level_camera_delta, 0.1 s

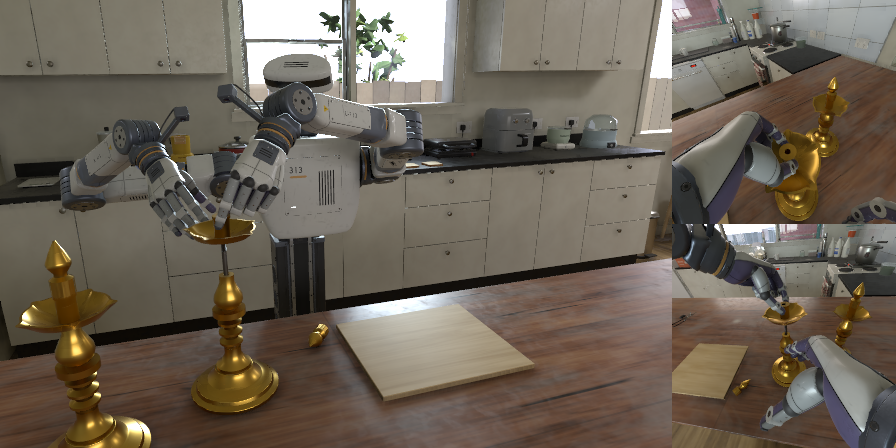R -248 236 862, 63 77 9, 13 0 -99, 96, tips 15 -12 123, 21 106 124, 4 106 125, -13 107 122, -28 104 102. L -177 199 707, -48 88 -6, -8 2 100, 10, tips 19 -30 124, 18 -64 126, 7 -45 63, -10 -43 56, -22 -42 51. Base. Camera 505, 0 29 96, 100 2 0

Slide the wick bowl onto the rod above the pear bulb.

R500500500t500500500 L500504500500500500490t503476491i502524490m500500500r500500500l500500500
